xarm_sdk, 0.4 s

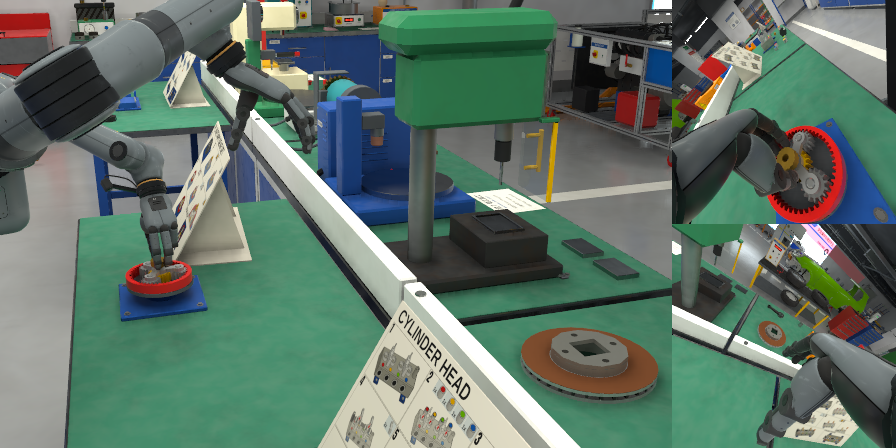R 479 -294 1257, 0 0 -100, 87 -50 0, 96, tips 17 -13 122, 29 106 123, 6 107 125, -18 107 121. L 411 142 917, 1 -1 -100, 5 100 -1, 33, tips 16 -22 123, 26 -73 125, 6 -71 124, -13 -41 58. Base. Camera -58 -1397 1559, 48 81 -34, 86 -52 -1
right.set_servo_cartesian([479.2, -294.4, 1257.2, 179.8, 0.2, 60.2])
right.set_gripper_position(850)
right.move_thumb(16.9, -12.7, 121.9)
right.move_index(29.1, 106.0, 123.5)
right.move_middle(5.6, 107.0, 124.6)
right.move_ring(-18.0, 106.8, 121.1)
left.set_servo_cartesian([411.4, 141.6, 917.3, -179.4, 0.7, 177.0])
left.set_gripper_position(292)
left.move_thumb(16.4, -22.5, 123.4)
left.move_index(25.9, -72.8, 124.9)
left.move_middle(5.6, -71.0, 123.9)
left.move_ring(-13.4, -41.4, 57.6)
base.move(0.0, 0.0, 0.0)

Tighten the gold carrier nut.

right.set_servo_cartesian([480.4, -295.6, 1255.9, 179.8, 0.2, 60.0])
left.set_servo_cartesian([410.1, 139.8, 917.5, -178.7, -0.4, 217.2])
left.set_gripper_position(322)
left.move_thumb(16.3, -20.1, 123.5)
left.move_index(25.6, -73.2, 124.9)
left.move_middle(5.6, -72.2, 123.9)
left.move_ring(-13.3, -40.4, 62.8)
